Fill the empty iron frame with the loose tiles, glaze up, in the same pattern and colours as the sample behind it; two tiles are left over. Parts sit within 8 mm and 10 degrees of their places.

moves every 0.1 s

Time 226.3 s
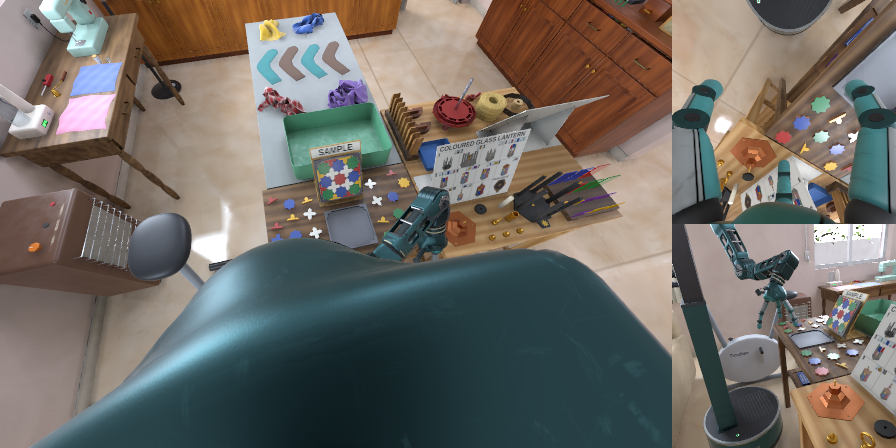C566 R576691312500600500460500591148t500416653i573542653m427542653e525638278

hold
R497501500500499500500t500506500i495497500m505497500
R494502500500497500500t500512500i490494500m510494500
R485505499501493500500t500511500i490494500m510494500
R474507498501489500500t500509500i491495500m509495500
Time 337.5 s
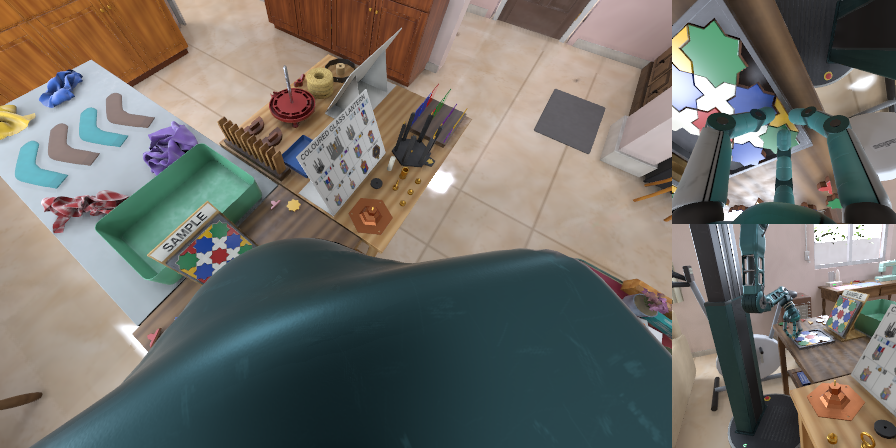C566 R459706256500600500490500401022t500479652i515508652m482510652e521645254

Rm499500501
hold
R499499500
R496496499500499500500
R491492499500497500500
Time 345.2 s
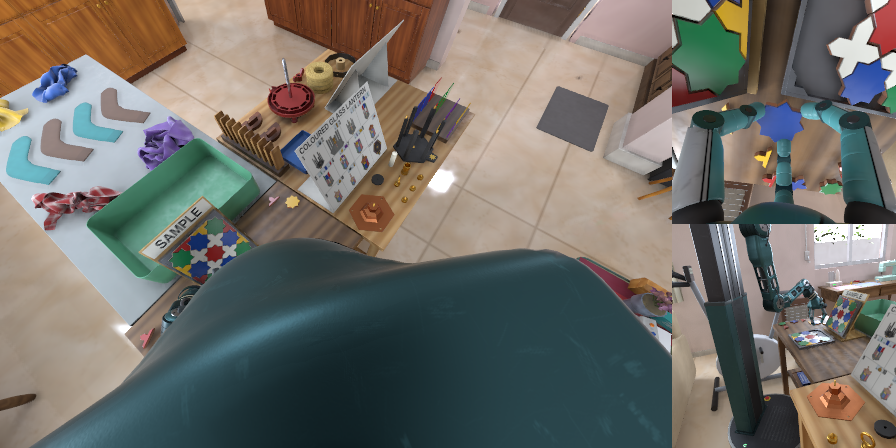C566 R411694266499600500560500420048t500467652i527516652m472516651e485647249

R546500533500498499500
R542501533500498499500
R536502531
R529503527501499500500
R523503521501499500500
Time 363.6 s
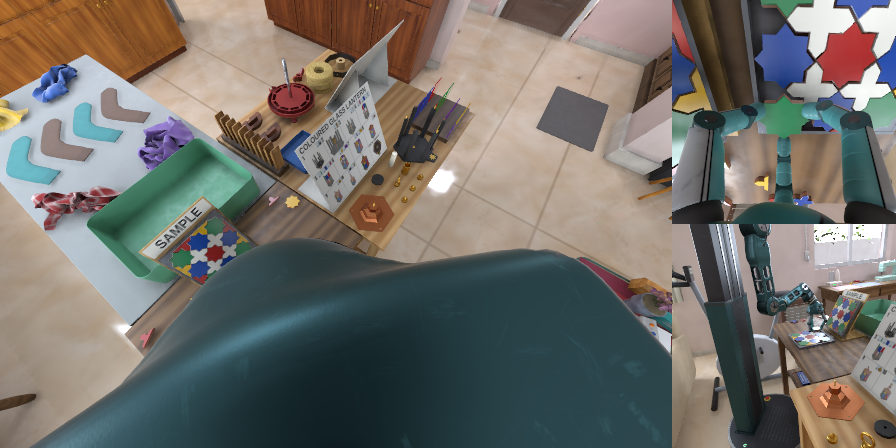C566 R423698271500600500541500409048t500467652i528516651m472516652e495648249

R500504499
R500502500t500507498i491495497m509495497
Rt500502499i497498499m503498499
Rt500499500i501500500m499500500
Rt500499500i501501500m499501500
Rt500498500i502501500m498501500
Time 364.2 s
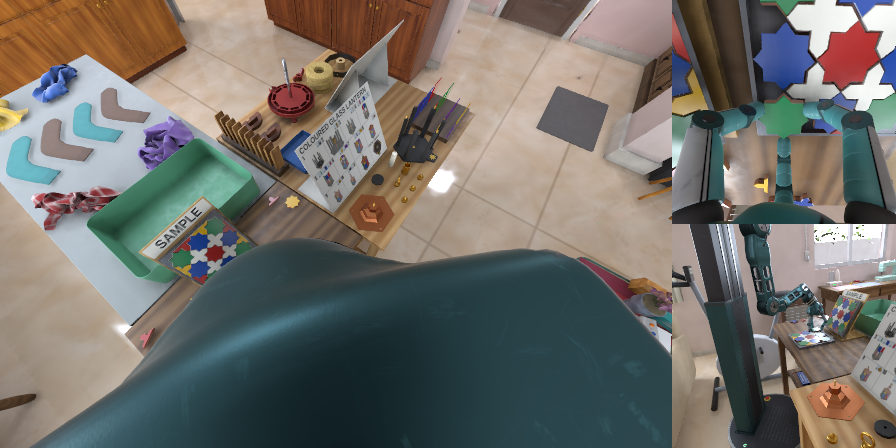C566 R423699271500600500541500409051t500466652i529517652m471517652e495648249

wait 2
Rt500499500i501501500m499501500
Rt500499500m498501500
Ri501501501
hold
R501499500
R502496503t500499500
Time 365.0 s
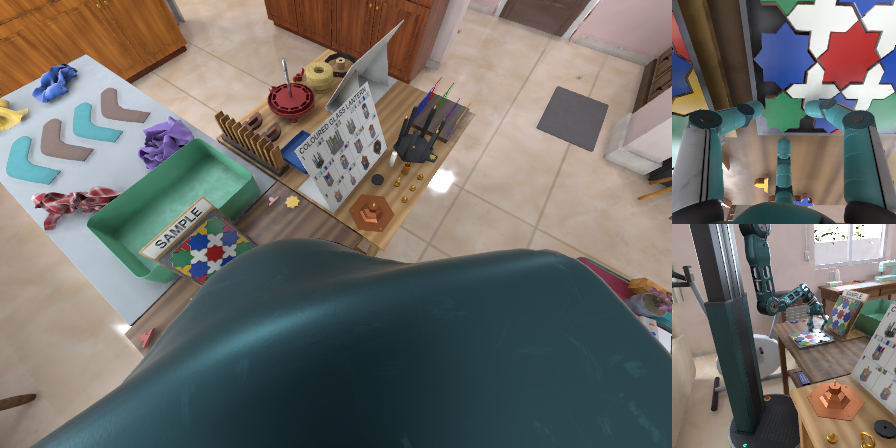C566 R423699271500600500541500409057t500463652i532518652m468519652e495648249

R505492507500501500500
R509490515500503500500
R514491524500505500500t500502500i498499500m501499500
R520494534500506500500t500508500i493496500m506496500
R523496542500508500500t500511500i490494500m509495500
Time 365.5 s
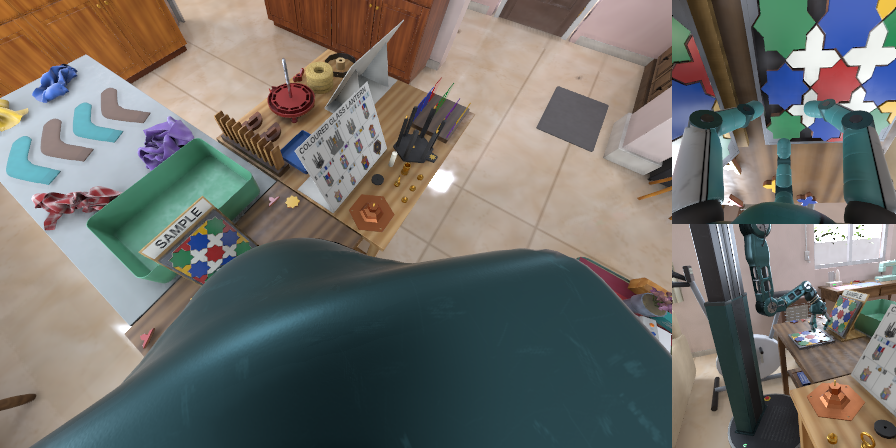C566 R428695281500600500536500407053t500465652i530517653m469518652e498648249

R525497549500509500500t500511500i490494500m509495500
R525498553500510499500t500504501i495497500m505497501
R523499556501510499500t500504501i497498500m503498501
R520500558501510499500t500501500i498499499m501499500
R516500559501510500500t500506498i493496497m506496497
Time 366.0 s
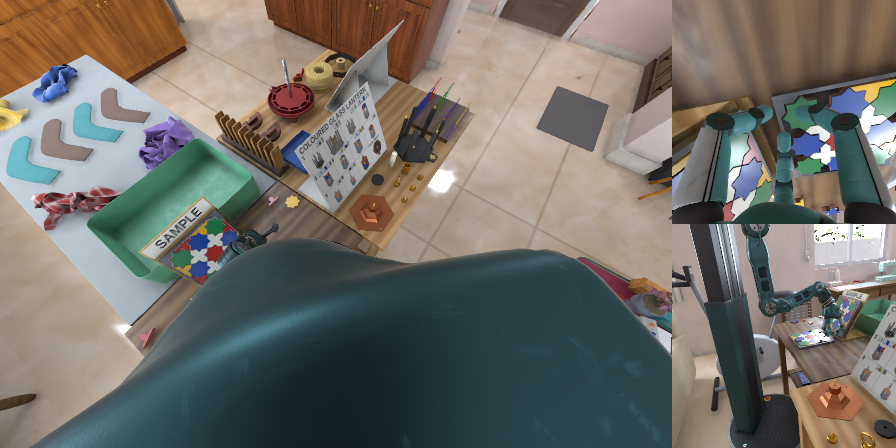C566 R440694308500600499519499402032t500476653i521512652m478513653e495648252

R512500560501511500500t500501500i499500500m502499500
R507500561501511500500
R503500562501510499500
R499500562501510499500
R496500561501510500500
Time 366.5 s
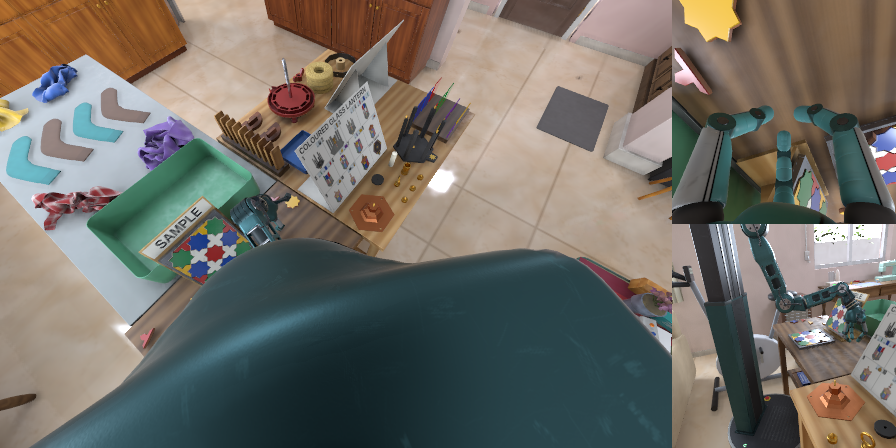C566 R444695339500600499501499400029t500477653i520511652m480512653e483644270

R493501557501510500500
R492503551501509500500
R491505542501507500500
R491506533501505500500
R493506523502504500500
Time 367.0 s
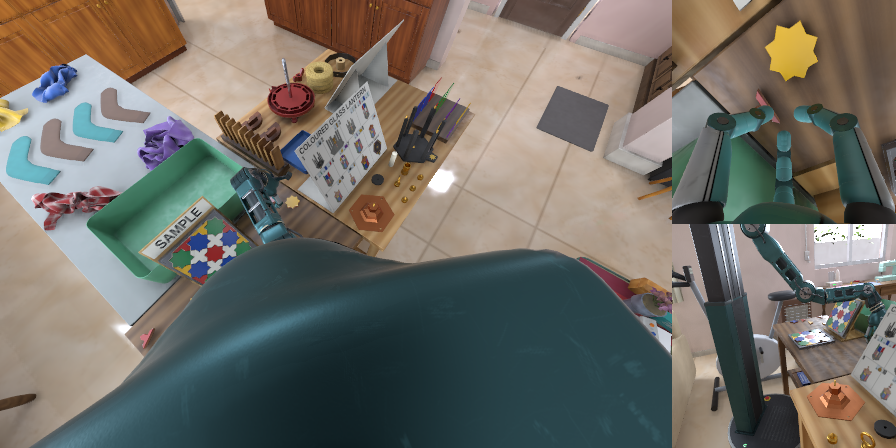C566 R440697363500600498486498401030t500477653i520511652m480512653e473632291

R495505515
R497504508501501500500
hold
hold
hold
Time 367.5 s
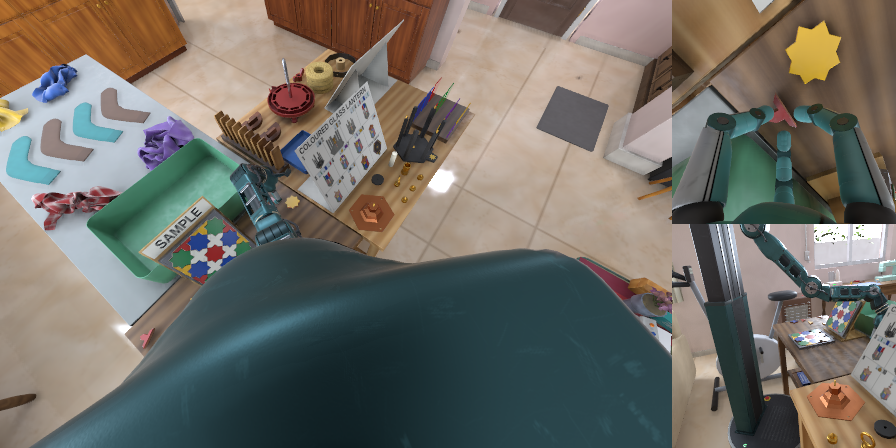C566 R439698368500600500484500401030t500477653i520511652m480512653e470628295

R500507500
R500513501t500501500m501499500
R500514501t500505498i495497498m505497498
R500511500t500503500i498499500m503499500
R500507500t500503499i498499499m503498499
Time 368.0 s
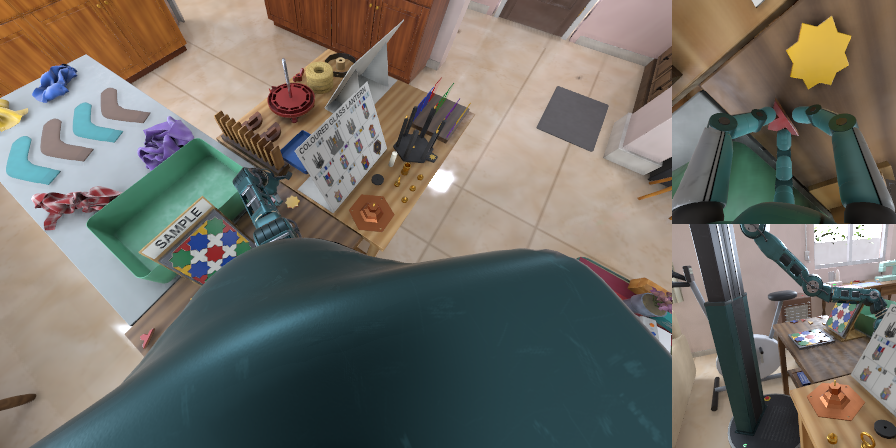C566 R439703368500600500484500401023t500480652i517510651m483510652e469627296

R500503500t500504498i495497498m506497497
Rt500504500i497498501m503498500
Rt500498501m498501501
Ri499499502
Ri496498500
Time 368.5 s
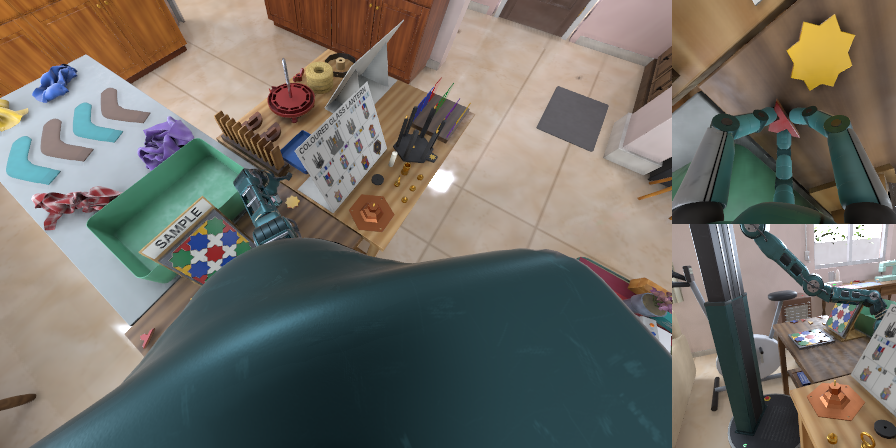C566 R439704368500600500484500401021t500480653i514508653m483510652e469626297

Ri495497500
Ri495497500
Ri495497500
Rt500503499i497498498m503498499
Rt500506497i493496495m508495496
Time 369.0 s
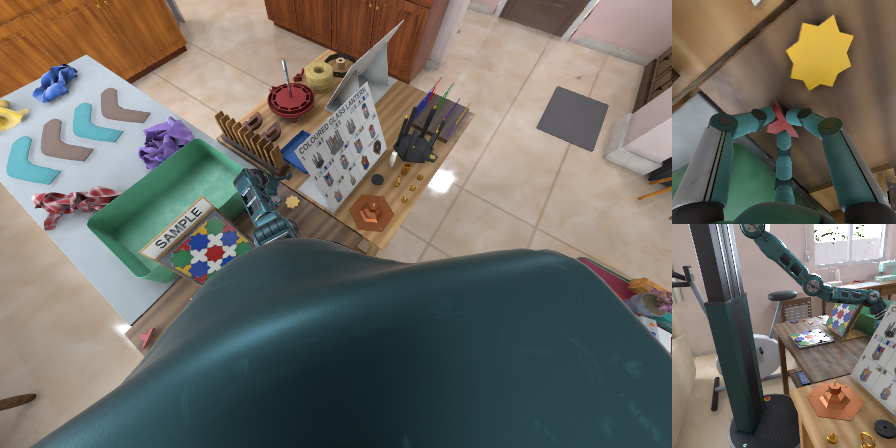C566 R439704368500600500484500401019t500479653i510506653m482510653e469627297

Rt500510496i490494493m512493494
Ri489494493
R500500500t500506498m509495496
hold
hold
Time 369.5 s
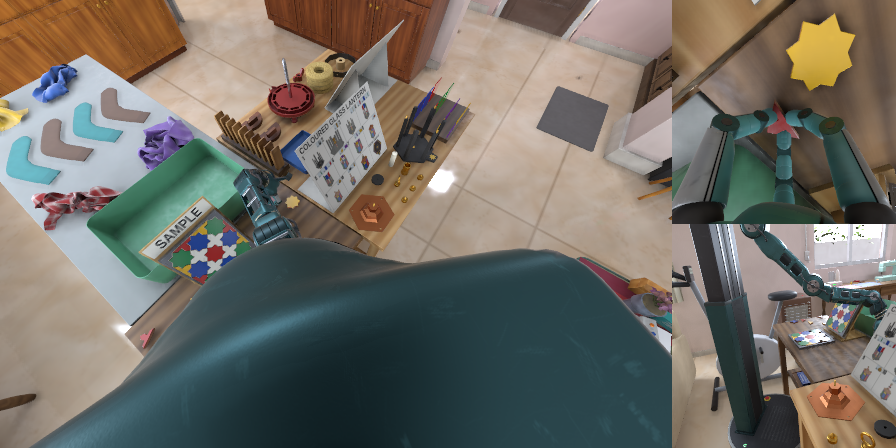C566 R439704368500600500484500401014t500482652i510506652m485509651e469626297

hold
hold
R500496500
R500492500
R500487499502502501500
R500483497503505502500
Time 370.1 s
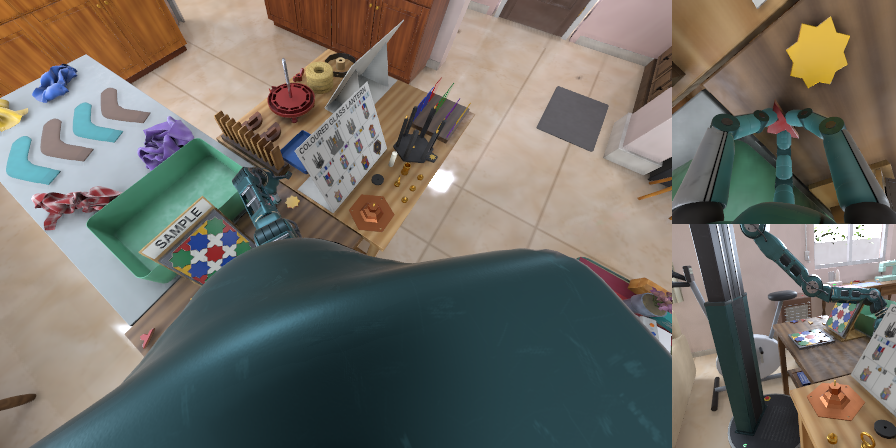C566 R439701368499600501483501401014t500482652i510506652m485509651e470628295

R499482493504511502500
R498483491504516503500
R498487487503523503500m509496496
R499491485503528504500t500506497m509496496
R498493483504532506500m509497496
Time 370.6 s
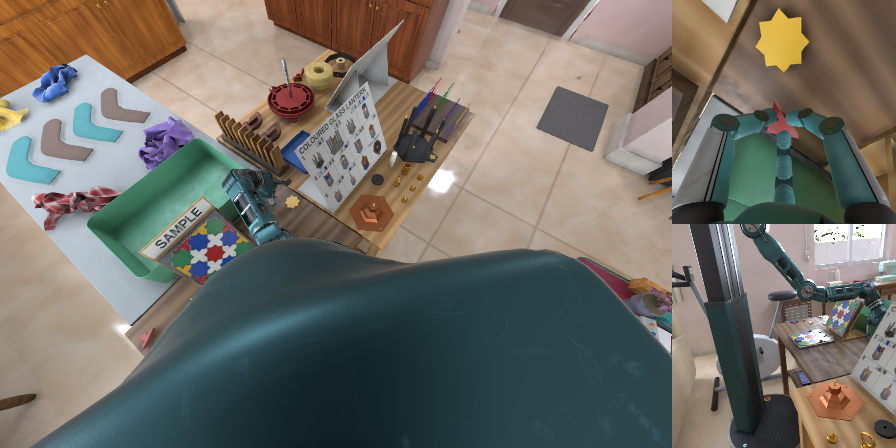C566 R438694363495600509452505412014t500482652i510506652m485509651e471633289

R499495481505534508500m509497496
R499496480505535510500m509497496
R500496480504536511500m509497496
R500496480503535513500m509497496
R501497480502535514500m509497496
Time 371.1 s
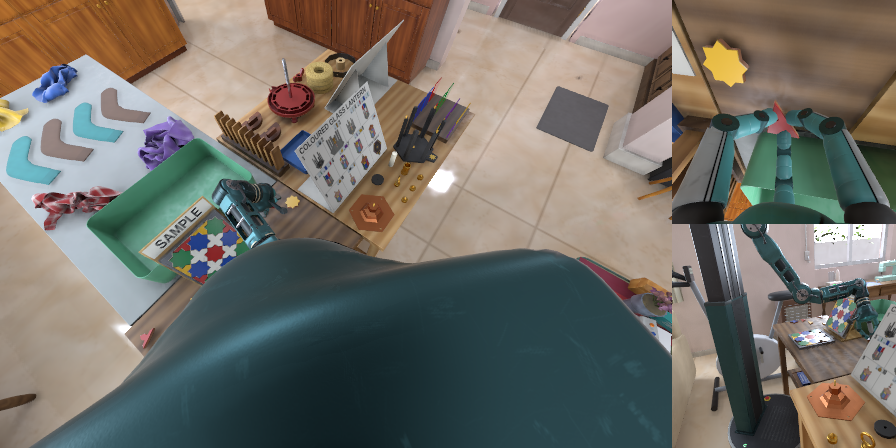C566 R438691353487596523410498457014t500483651i510506652m485509651e472636282

R502497480502534515500m510497496
R502497480501534515500m510497496
R503496480501533518500m510497496
R503496480502532520500m510498496
R504496480502532522500m510498496
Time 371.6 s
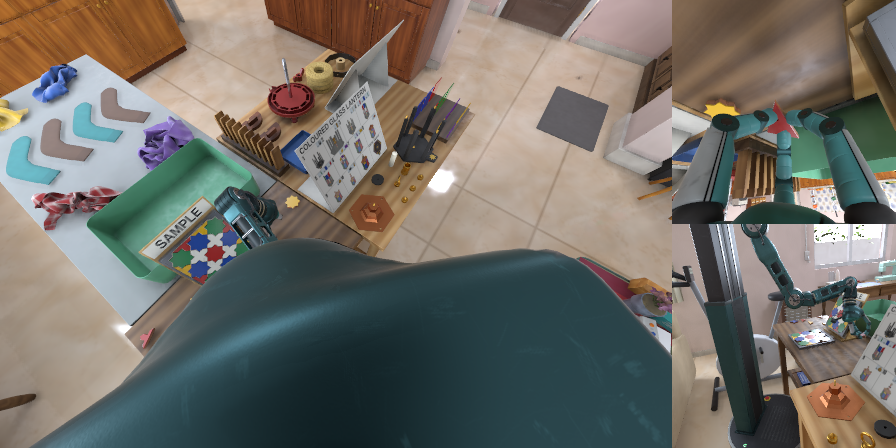C566 R439689343476589538406469514014t500483651i510506652m485509651e478642273

R504496481501531524500m510498496
R504497481499530525500m510498496
R505497481496529524500m510498496
R504498482492529522500m510498496
R504499482489528520500m510498496
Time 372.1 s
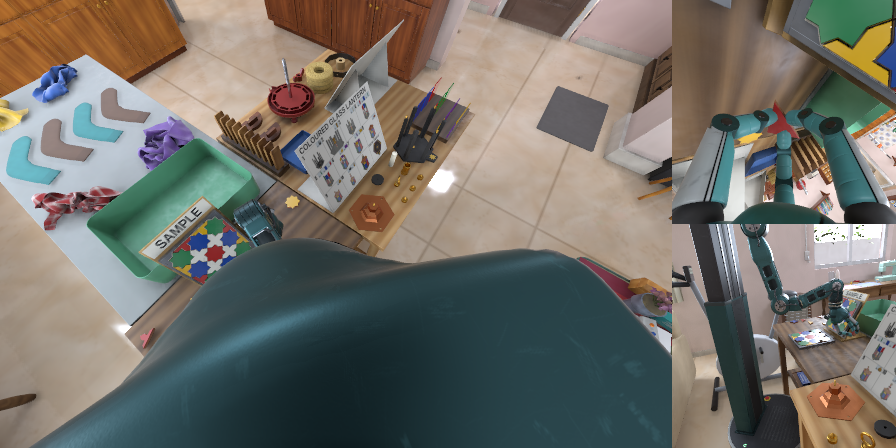C566 R440687333465579551446439558014t500483651i510506652m485509651e489646263

R504500482487528519500m510498496
R505501482486528519500m510498496
R506501482483528517500m510498496
R506502482480528514500m510498496
R505503483479529510500t501505498m510498496
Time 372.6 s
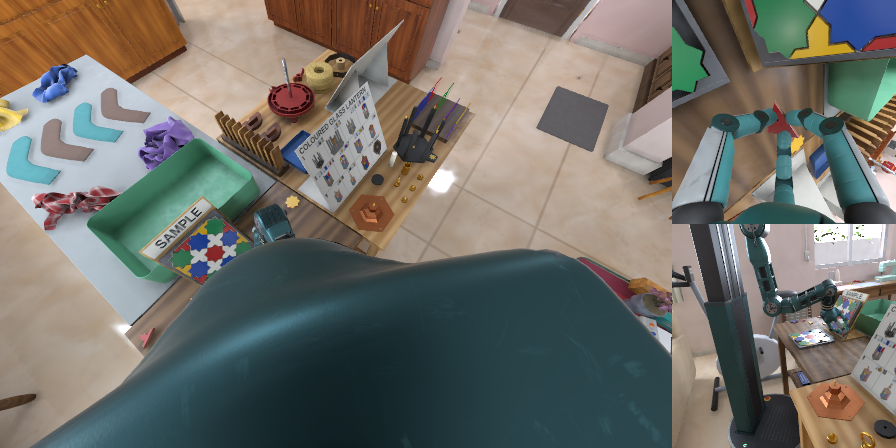C566 R443688324466582546502452588014t500483651i510506652m485509651e494647257

R505504483478530508500m510498496
R505505483477531506500i489493493m510499496
R505505483478532505500m510499496
R506504482480533504500m510499496
R506503482483534504500m510499497
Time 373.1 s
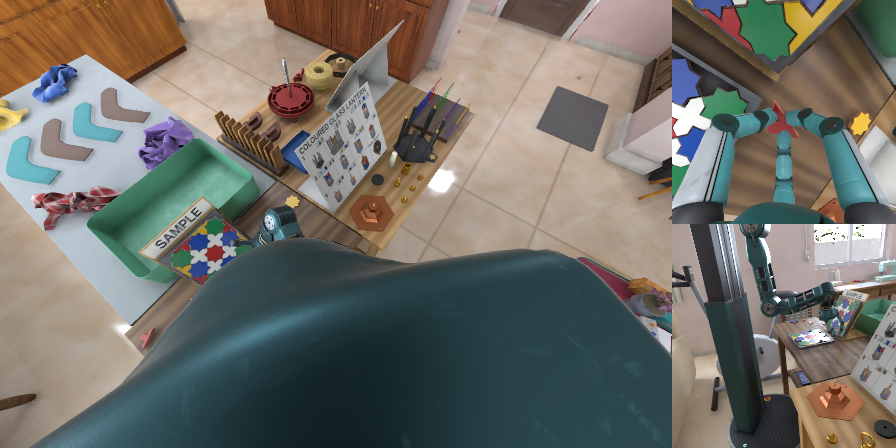C566 R446690314478593528555488583014t500482651i510506652m485509651e496648254

R506503482485534503500t501505498m510499497
R506504483486534503500t501505498m510499496
R507504483487535502500t501505498m510499496
R507504483487535500500t501505498m510499496
R506504484488533498500t501505498m510499496
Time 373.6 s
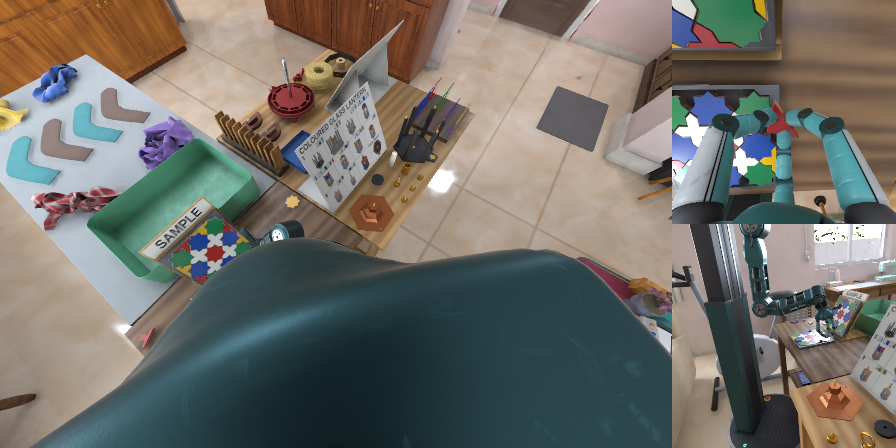C566 R450692305488598514593507535014t500482651i510506652m485509652e501648244

R505505485490530497500t501505498m510499496
R504506488492525496500t501505498m510499496
R504507490492519496500t501505498m509499496
R503506494494514496500t501505498m509499496
R502505496496509496500t501505498m509500496
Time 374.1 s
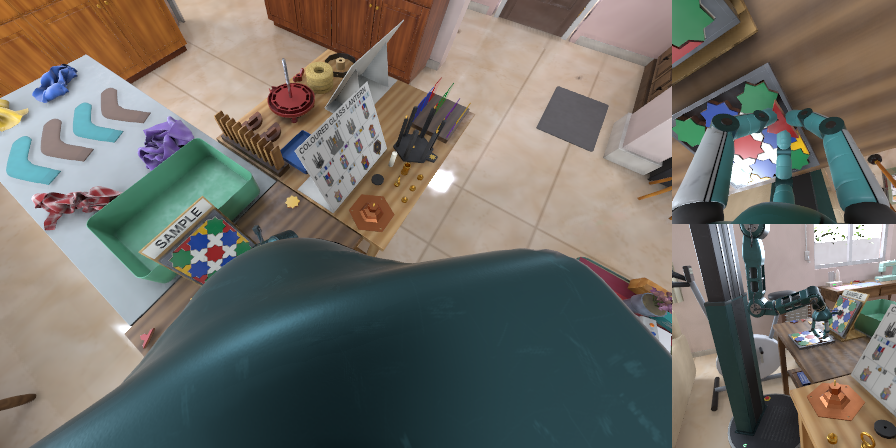C566 R452695299498600502600502494014t500482651i510506652m485509651e504647240

R501503498498505498500t501505498m510500497
R500501499t501505498m510500497
Rt501505498m510500497
Rt501505498m510500496
Rt501505498m510500496
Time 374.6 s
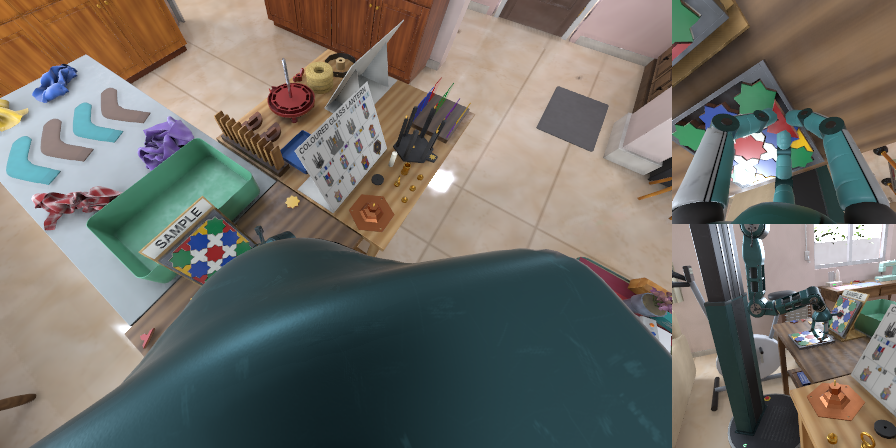C566 R452696298500600500599500490014t500482651i510506652m485509652e504647241

Rt501505498m510500496
Rt501505498m509500497
R500503500t501505498m510500497
R500506500500501500500t501505498m510500497
R500508500t501505498m510500496
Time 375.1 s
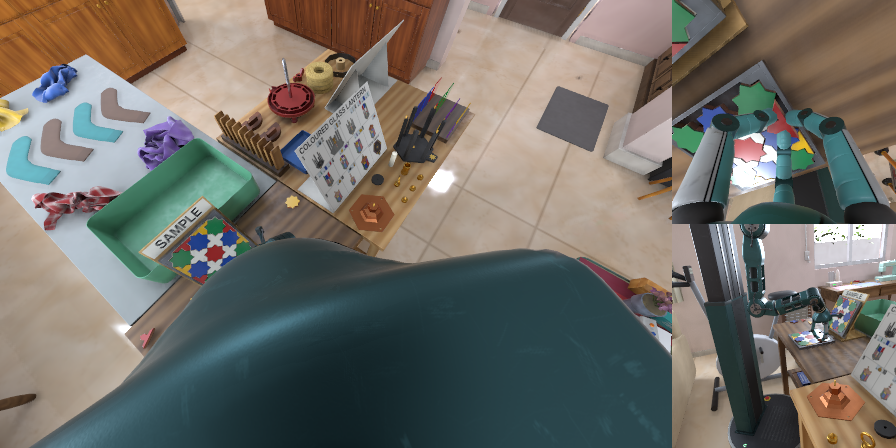C566 R452698298500600500599500489014t500482651i510506652m485509652e504647240

R500506500t501505498m510500496
R501504499t501505498m510500496
Rt501504498i492495495m507500497
R500501500t500501499i497498498m503500499
Rt500499500i501500500m499500500
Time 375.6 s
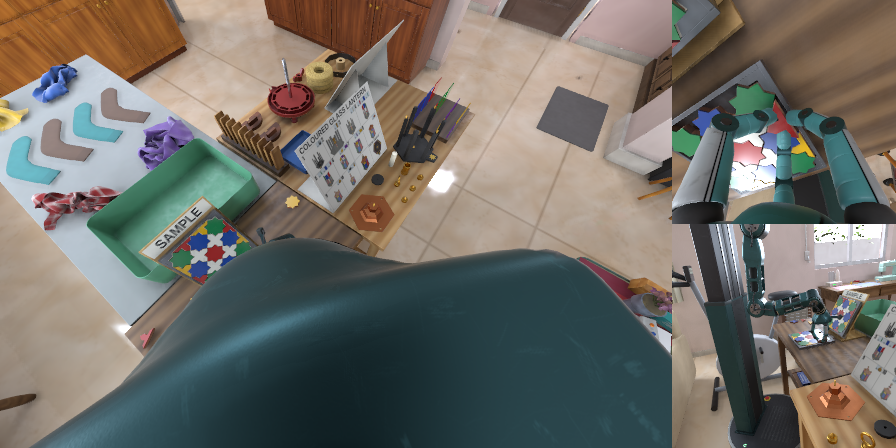C566 R452699298500600500599500489016t500482651i511506652m484509652e504647240

Rt500499500m499501500
Rt500498500i501501500m498501500
Rt500497500i501501500m498501500
hold
hold
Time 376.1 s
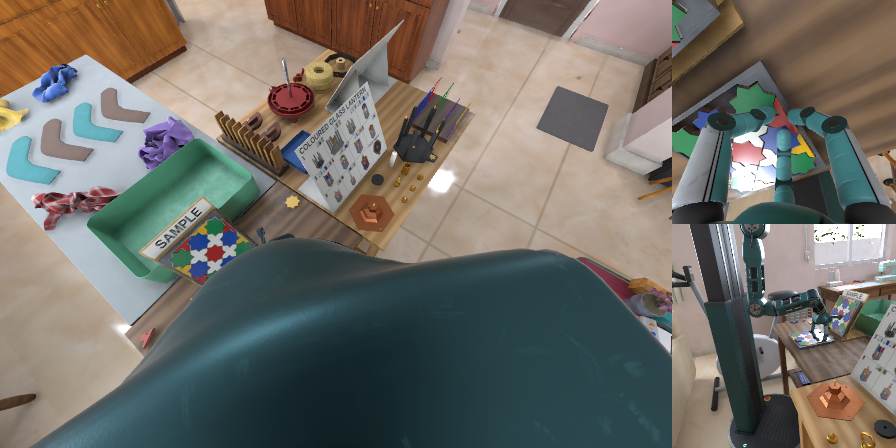C566 R452699298500600500599500489021t500479651i512507652m482510652e504647240

Ri503501499
Rt500501501i506503500
Rm500500501
Rt500500501
hold
R500499500
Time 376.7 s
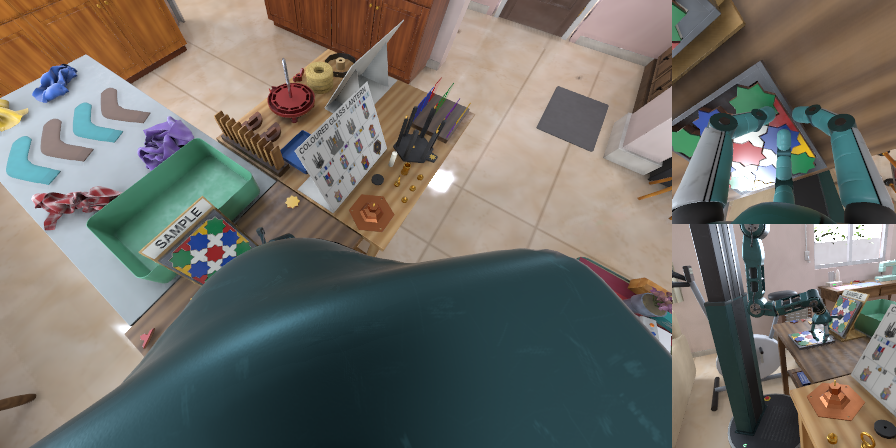C566 R452699298500600500599500489025t500479653i518510652m482511653e504647240

R497495499500498500500
R494492497500495499500
R488490493500490500500
R481491488500484500500t500498500i502501500m498501500
R474493481500478500500
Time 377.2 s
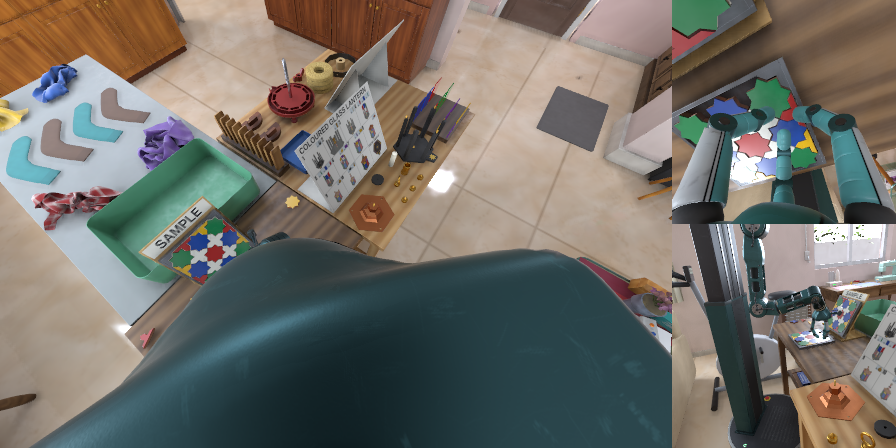C566 R448695295500600500600500502026t500478653i518511652m482511653e503648242

R469495475499472500500
R467497469499468500500
R467499465499466500500
R467500463499465500500
R468500461499465501500
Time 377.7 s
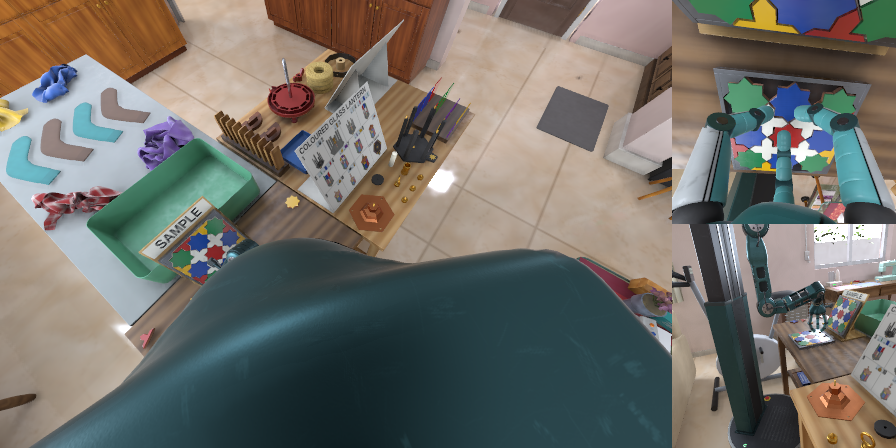C566 R431694279501600501584499555029t500477653i520512653m480512653e497648250

R469500460499465501500
R470500460499465500500
R471500460499464500500
R471500459499464500500
R471500458499465500500
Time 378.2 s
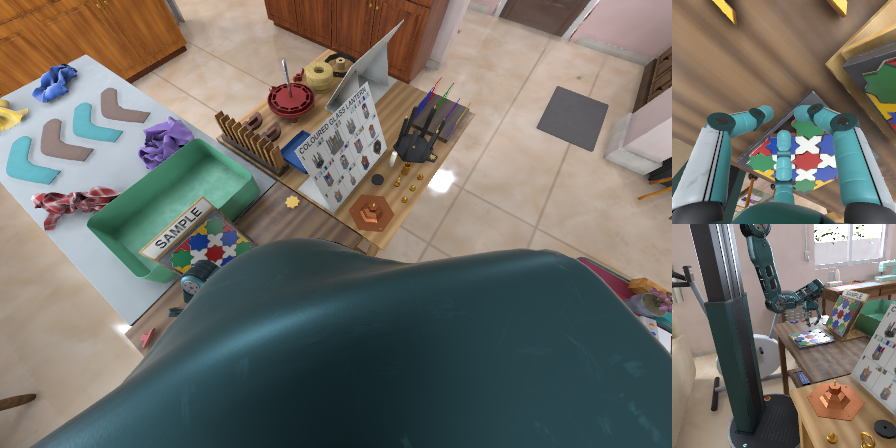C566 R416694259501600501535499594029t500477653i520512653m480512653e484646254

R471499458499465500500
R471499459499465500500
R471500460499465500500
R468500461499465500500
R467500466499465500500
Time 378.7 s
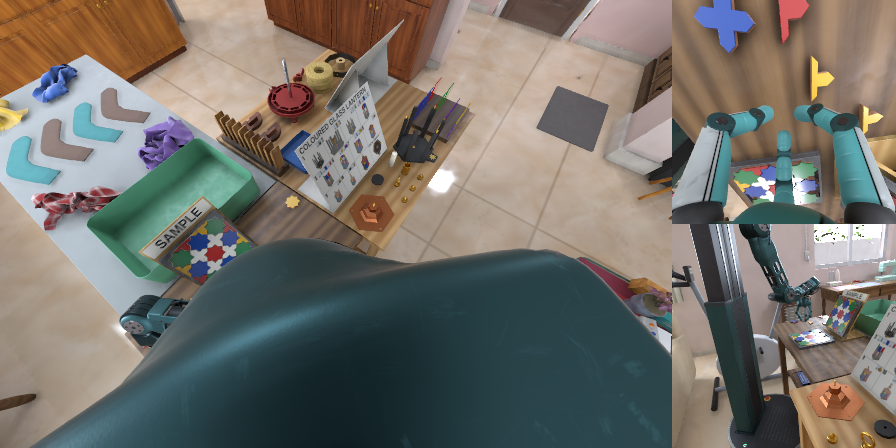C566 R401694238501600501472499596030t500477653i520512653m480512653e461639251

R467501481499467501500
R470503497499471500500
R479505512499476500500
R490506520499480500500
R498507519500486500500
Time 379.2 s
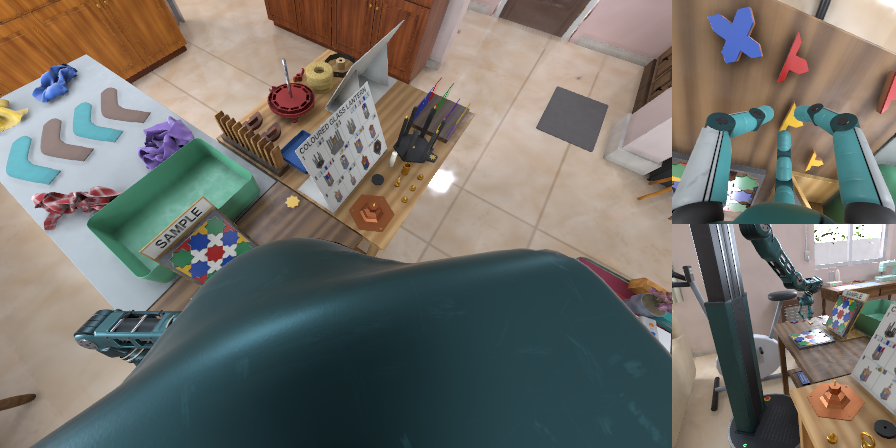C566 R389696237500600500430501572030t500477653i520512653m480512653e441625249

R499506513500491500500
R500504507
R500502503500498500500
hold
hold
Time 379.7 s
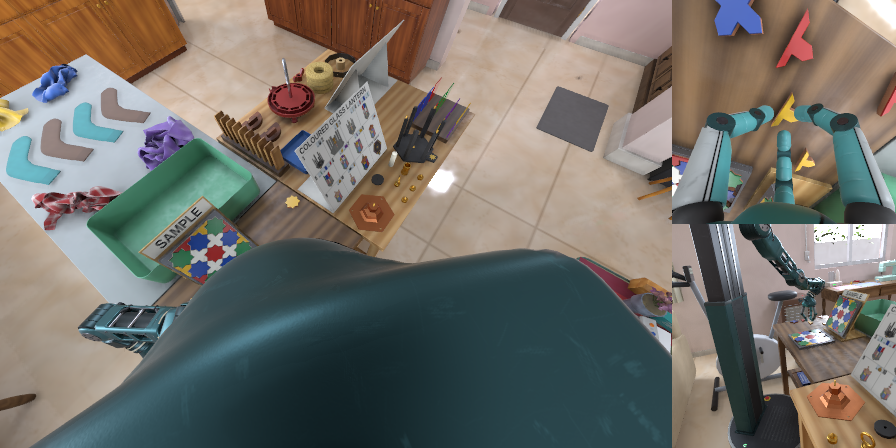C566 R388698240501600499424501565030t500477653i520512653m480512653e438622250

hold
R500506500
R500512501t500501500i499500500m501500500
R500514501t500504499i495497498m505497498
R499512500500500501500t500502500i498499500m502499500
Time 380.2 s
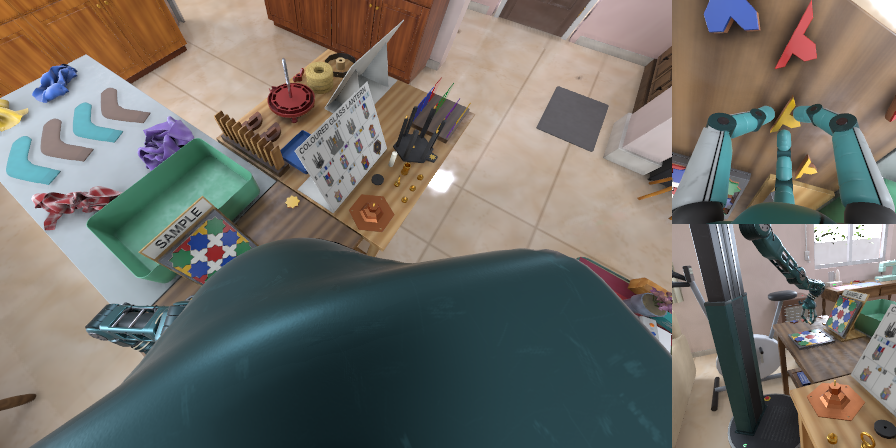C566 R388703241501600500424501565025t500479652i518510652m482510652e436620251

R500508500t500502499i497498499m503498499
R500503500t500505498i494497498m506497498
Rt500504500i497498500m503498500
Ri502501501m499501501
Rt500502502
